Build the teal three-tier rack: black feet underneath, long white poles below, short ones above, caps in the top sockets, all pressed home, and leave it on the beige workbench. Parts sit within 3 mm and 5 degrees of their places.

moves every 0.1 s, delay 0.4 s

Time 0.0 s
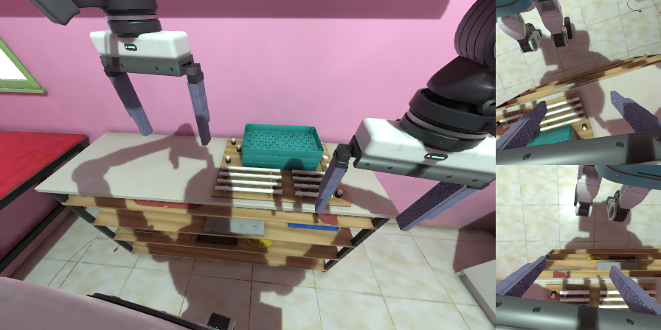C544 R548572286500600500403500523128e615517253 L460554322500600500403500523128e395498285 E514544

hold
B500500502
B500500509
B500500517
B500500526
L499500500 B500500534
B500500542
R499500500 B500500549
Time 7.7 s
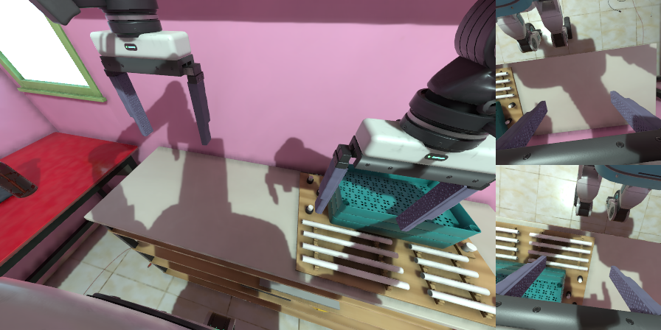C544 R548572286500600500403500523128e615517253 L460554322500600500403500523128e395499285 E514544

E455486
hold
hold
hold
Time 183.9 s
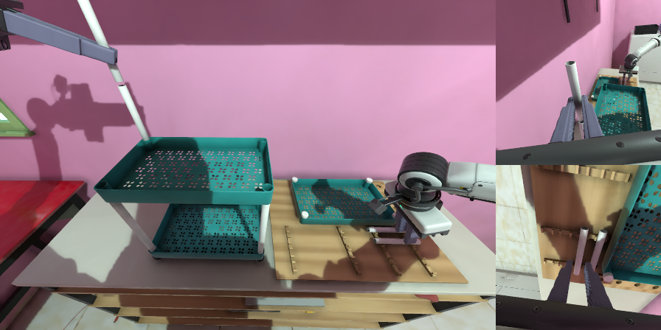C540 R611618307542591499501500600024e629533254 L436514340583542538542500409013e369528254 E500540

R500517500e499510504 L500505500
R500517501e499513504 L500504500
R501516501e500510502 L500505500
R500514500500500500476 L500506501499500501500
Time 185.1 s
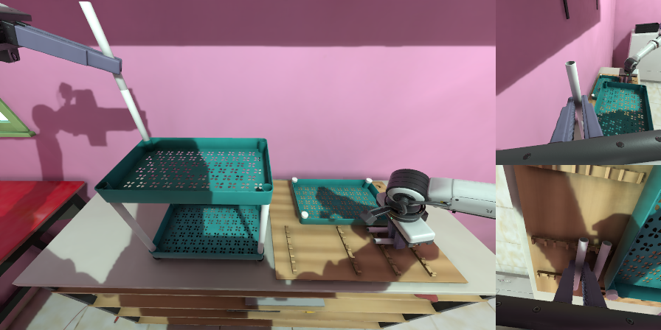C540 R611629308542591499501500600013e628539257 L436519340582542538542500409013e368530253 E500540

L499519502496500503500
L499519501
L500519502
hold
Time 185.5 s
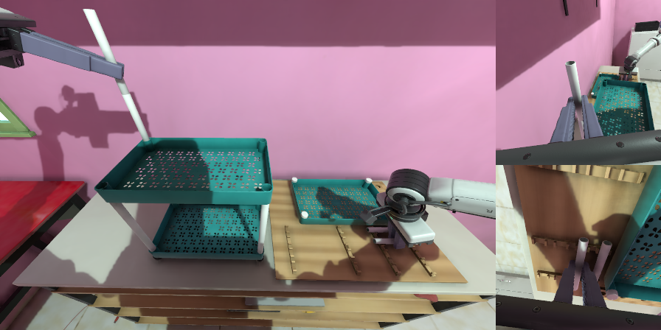C540 R611629308542591499501500600013e628539257 L436520341582543537541500409013e368531253 E500540

hold
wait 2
R499500502
hold
hold
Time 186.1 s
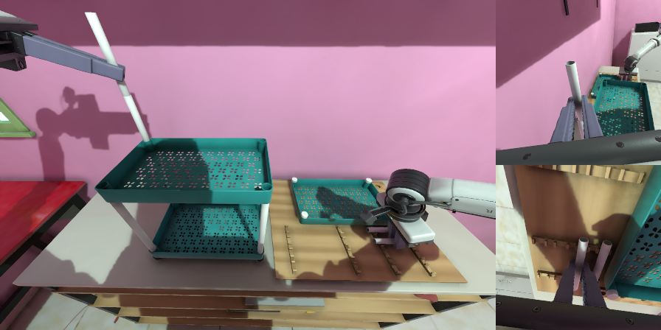C540 R611629308542591499501500600013e628539257 L436521341582543538542500409013e367531253 E500540

hold
R499488501 L500514502497501503500
R497475502500500501500 L500510501498500502500
R486467505500500506500 L500505500499500501500
R475464507500500511500 L501499500500500501500
R466465510500500514500 L503489500500501500500
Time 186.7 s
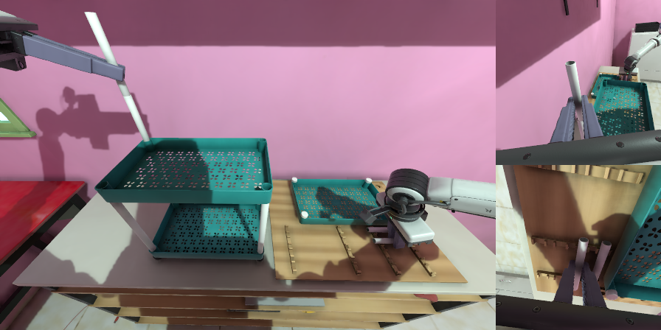C540 R611628308542591499501500600013e628538257 L436521341582543538542500409013e367531253 E500540

R461468512499500516500 L508480499500502500500
R459470512499500517500 L523483499500505500500
R459470512500500518500e496488505 L539490499500508500500
R459470513501500518500 L548495499500509499500
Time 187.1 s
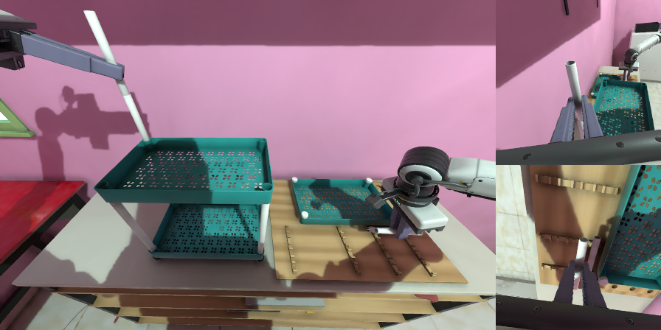C540 R603613310531595500501500600013e629534254 L437520340582543537542500409013e368530253 E500540

R458469512501500518500 L549496498501510499500
R458469512500500518500 L549497498500511500500
R459469512500500518500 L549497499500511500500
R459469512500500518500 L549498499500510499500
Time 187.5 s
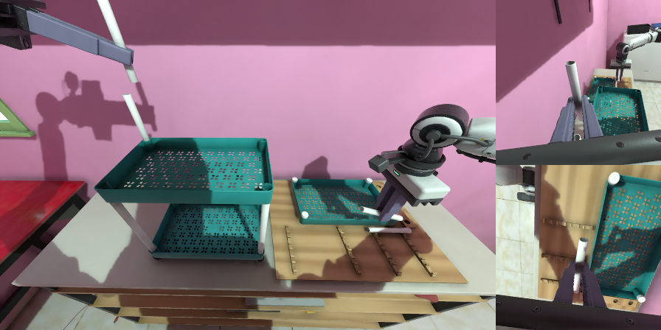C540 R585599315506600499501501600013e627530257 L449514340585543530533500406013e374527262 E500540

R459468512500500518500 L548497498500510499500e526492523
R459467512501501518500 L546497498500510499500e528490522
R459467513501501518500 L543497499500509500500
R459467512500500518500e491496512 L534498499501507500500
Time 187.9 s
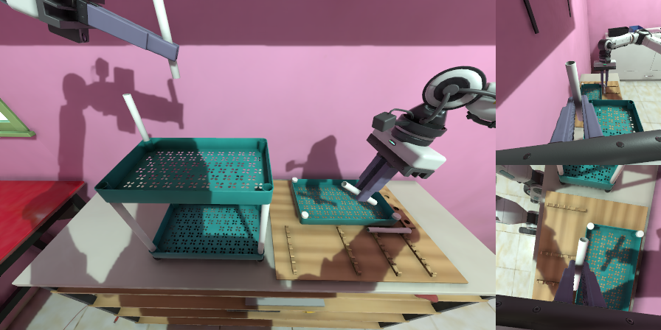C540 R566585321479598500501500600013e624528261 L471512339589543515517500401013e384524274 E500540

R460467512500500517500e491495511 L523499499501505499500
R459465512501500517500 L511499500500502499500
R459465512501500518500 L503500500
R460466512501500518500
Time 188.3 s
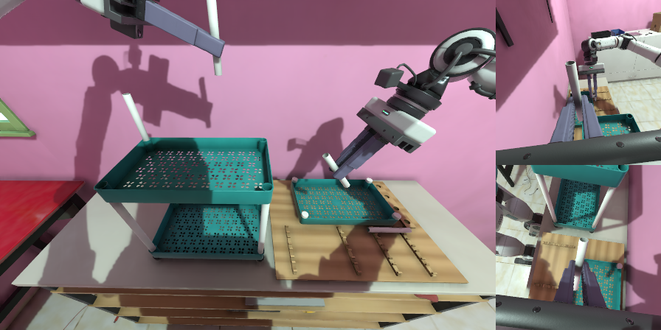C540 R548570326453588500501500600013e620526266 L491511338591542502502499400013e396520283 E500540

R461466512501500518500 L500500500
R461465512500501518500
R461466512500501518500e488502513
R464471512501500517500
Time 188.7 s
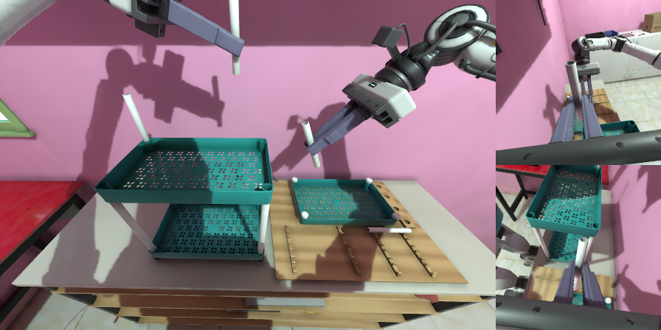C540 R530555331432573500501500600013e616526272 L495511338591542499499500400013e398520285 E500540

R469480510501500515500
R482499506500500509500
R493513502500500504500
R499512500
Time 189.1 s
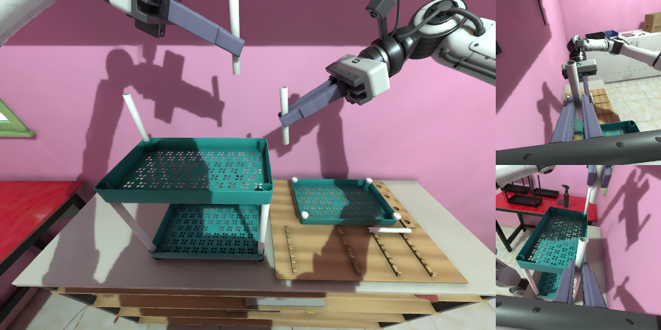C540 R512540336415553500501500600013e610527278 L496511338591542499499500400013e399520285 E500540

hold
hold
hold
hold
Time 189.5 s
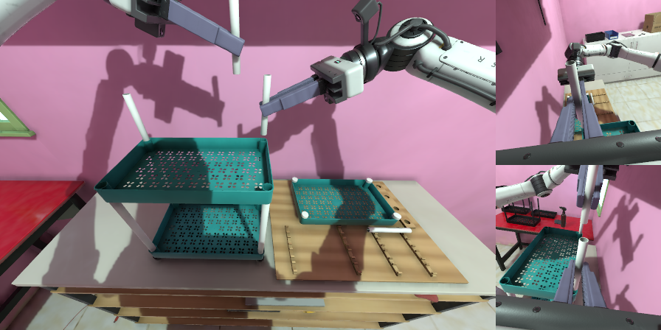C540 R505540339409542500501500600013e610531280 L496510338591542499499500400013e399520285 E500540

hold
hold
R500501499
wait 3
R500502500
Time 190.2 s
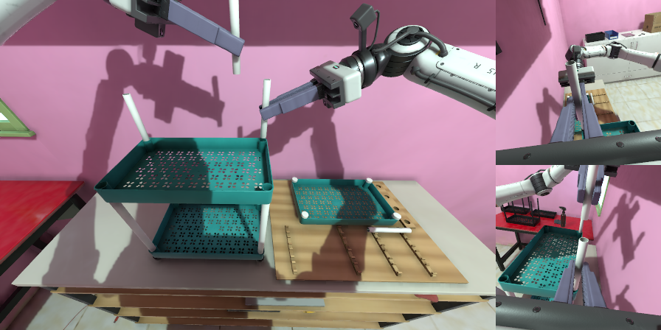C540 R505540338409542500501500600013e610531280 L495510338591542499499500400013e399520285 E500540

R500504499
R500504499
R500504500
R499504500
R499504500
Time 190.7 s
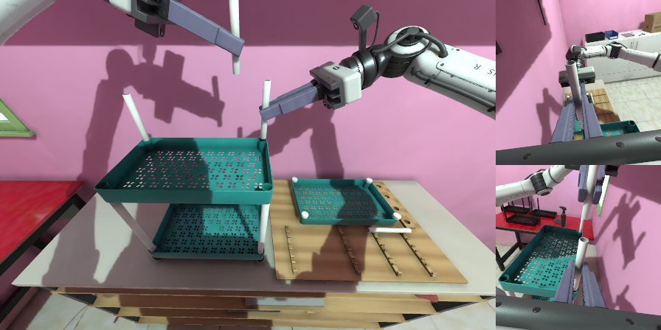C540 R505541338409542500501500600013e610532279 L495510338591542499499500400013e399520285 E500540

R500505500
R500507500499500499500
R500508499499500498500
R500510499499500497500
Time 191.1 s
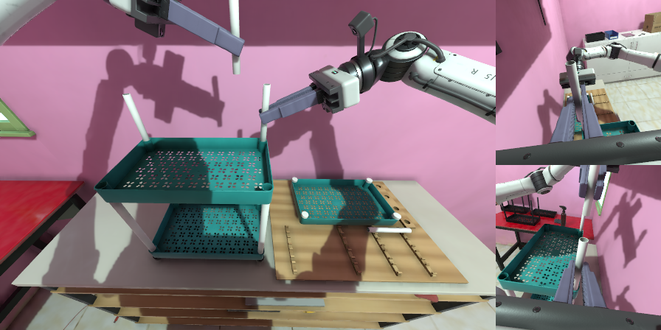C540 R505542338409542501501500600013e610532279 L495510338591542499499500400013e399520285 E500540

R500512499
R501514499498499496500
hold
R500514500
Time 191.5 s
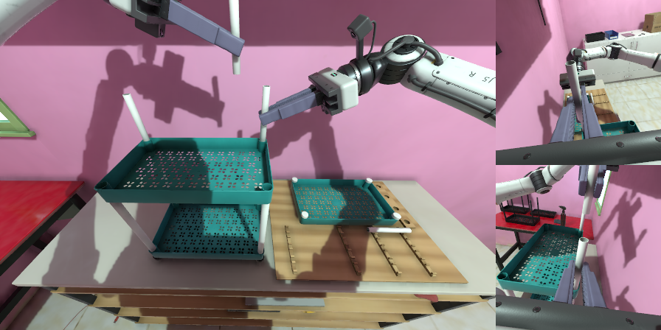C540 R505543338409542501501500600013e610533279 L496510338591542499499500400013e399520285 E500540

hold
hold
R500510500499500498500
R501507500
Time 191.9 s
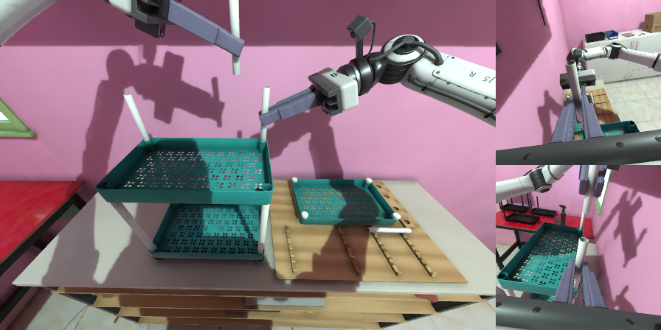C540 R505543338410543501501500600013e610533280 L495510338591542499499500400013e399520285 E500540

R501505500499500499500
R500502500500500499500
R500501500
R500500500500500500523
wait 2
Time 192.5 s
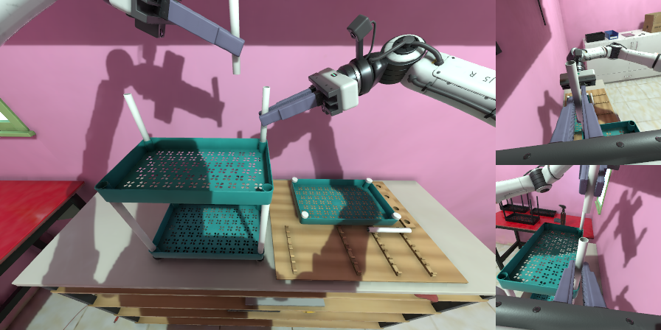C540 R505543338409543501501500600013e611533279 L495510338591542499499500400013e399520285 E500540

hold
hold
hold
hold
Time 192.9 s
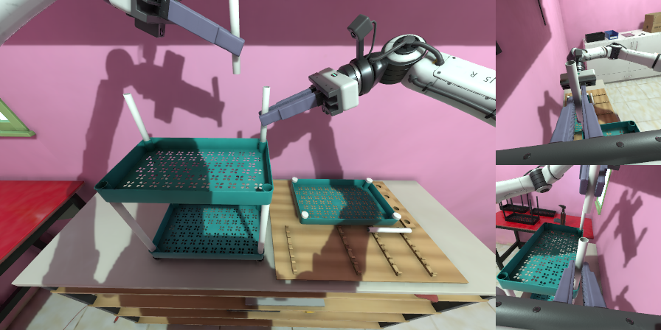C540 R505543338410543501501500600019e611533279 L495510338591542499499500400013e399520285 E500540

hold
R513495500 L511500500
R526492499500500498483 L522499500
R537502496500500493500e511491488 L532499499
R542516493500500487500e513489484 L533501499
R541526492500500483500 L523508500
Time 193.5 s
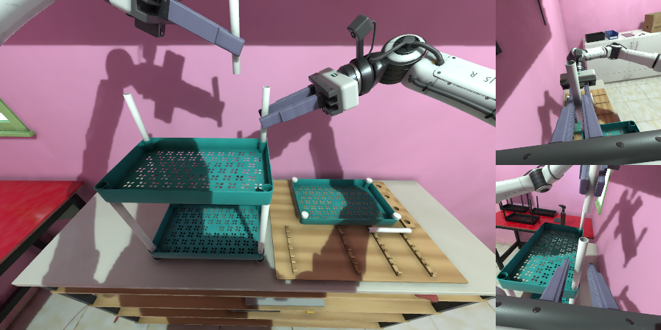C540 R506543338410543501501500600036e611533278 L496510338591542499499500400013e400520285 E500540

R539531491499500481500 L510514500
R538533491499500481500 L502511500
R538532491499499481500
R539532491499499480500
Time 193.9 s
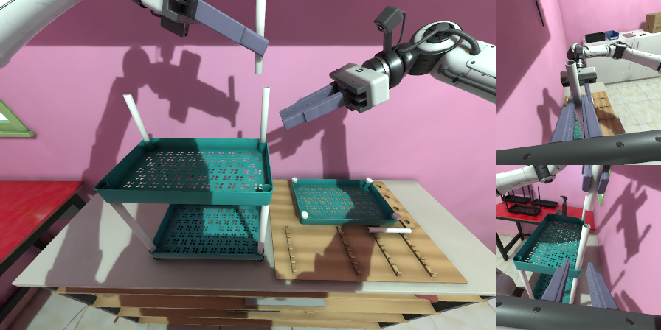C540 R523546336416555502502499600019e617529272 L509511338591542499499500400013e406519288 E500540

R539532491500500480500
R539531491500500481500
R539530491499500481500e505495491
R539530491499500481500
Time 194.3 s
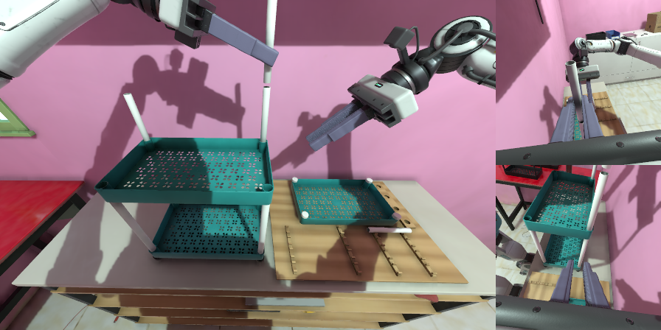C540 R540561332435576500501500600019e620528268 L510514338591542499499500400013e405521289 E500540

R539530491500500481500
R540530491500500481500
R540529491499500481500
R539528491499500481500
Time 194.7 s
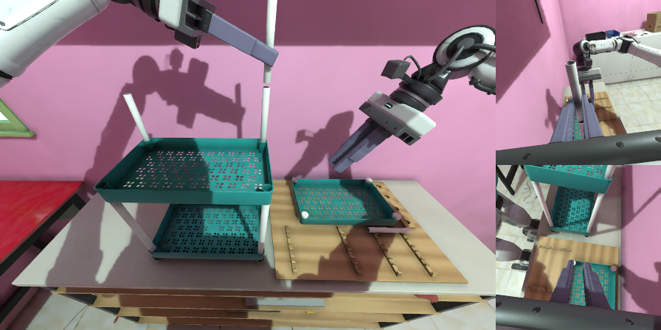C540 R557574328460592500501500600019e622527264 L510514338591542499499500400013e405521289 E500540

R539528491500499480500
R540528491500499480500
R540528491499500481500e502502497
R540527491499501481500
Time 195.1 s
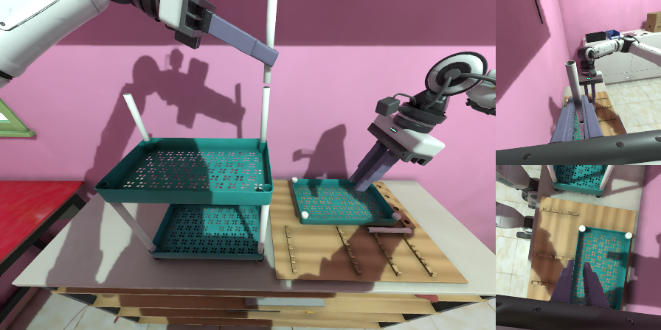C540 R575588324488599500502500600019e624528261 L510514338591542499499500400013e405521289 E500540

R539526491500500481500
R537528491500500483500 L500500500
R533530492500500485500
R520529495500500490500
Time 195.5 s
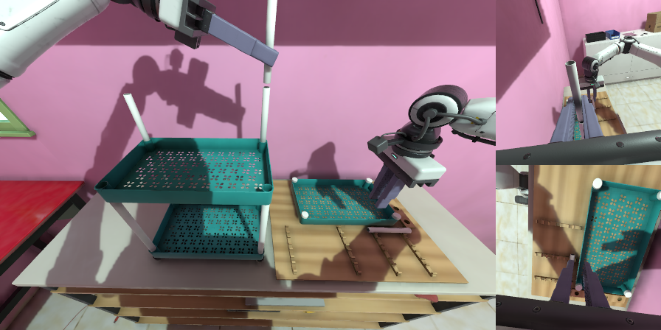C540 R593600320517599499501501600019e625530260 L510514338591542499499500400013e405521289 E500540

R507525498
R501514500500500499500
hold
hold
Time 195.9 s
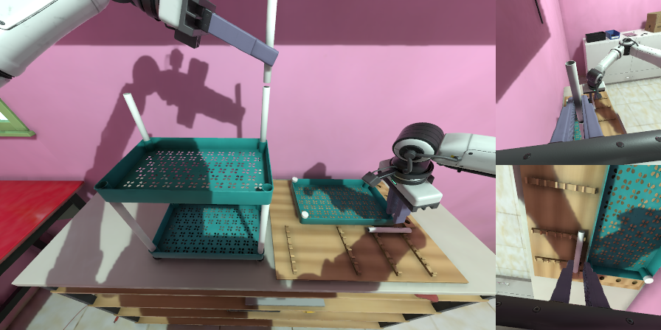C540 R608613317540591499501500600019e626534260 L510514338591542499499500400013e405521289 E500540

R500500500
hold
R500504500 L500502500
R499510500 L500504500
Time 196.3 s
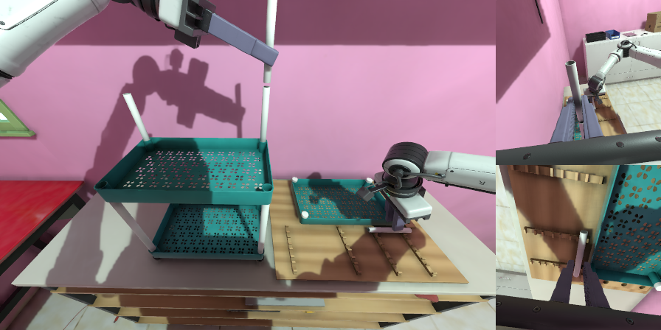C540 R609618316542591499501500600019e626535261 L510514338591542499499500400013e405521289 E500540

R499515501 L500505500
R500518501 L500504500
R500517500e498503504 L500504501
R500515500e497501505 L500505501500500501500
R500511501500500500481 L500508500
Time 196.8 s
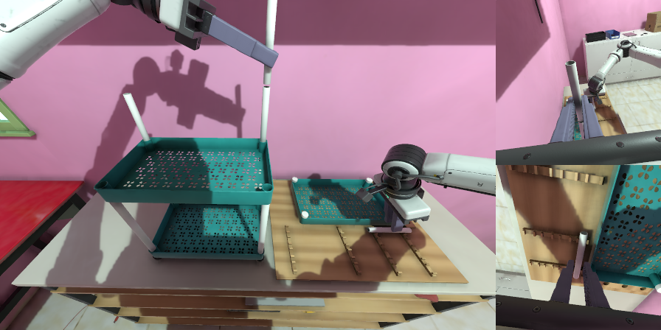C540 R609621316542591499501500600019e625537262 L510515338591542499499500400013e405522289 E500540

L500511500499500502500
L500514501
L501516501499501503500
L501516501
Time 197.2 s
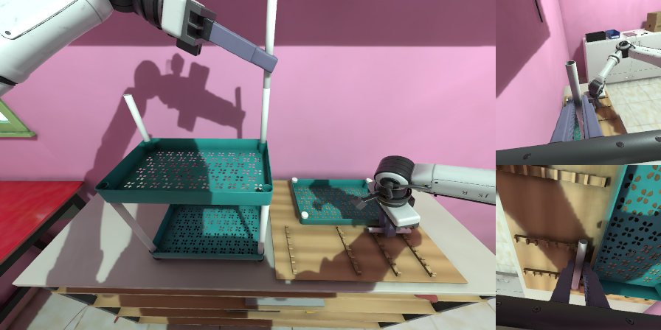C540 R609628317542591499501500600019e624538264 L510517338591542499499500400013e404522289 E500540

L501516501499500504500
L500517501
L500518501498500504500
L500520502
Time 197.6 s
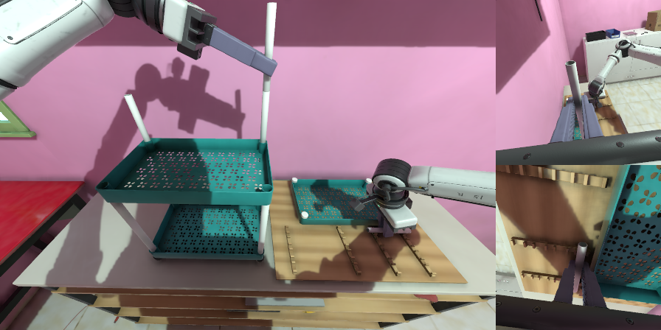C540 R609629317542591499501500600013e624538264 L511519338591542499499500400013e404523289 E500540

L500520501498501504500
L500521501
hold
hold
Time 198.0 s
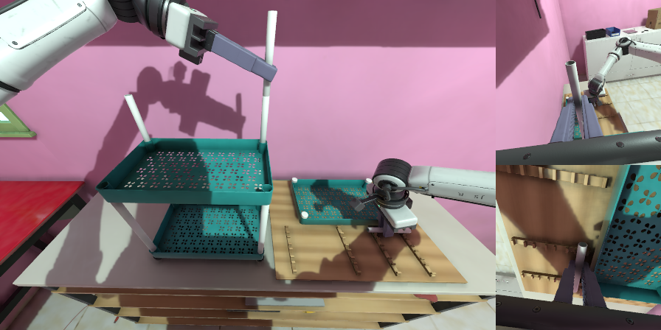C540 R609629317542591499501500600013e624538264 L511521338590543499499500400013e404524289 E500540

hold
R500501501
R500501502
hold
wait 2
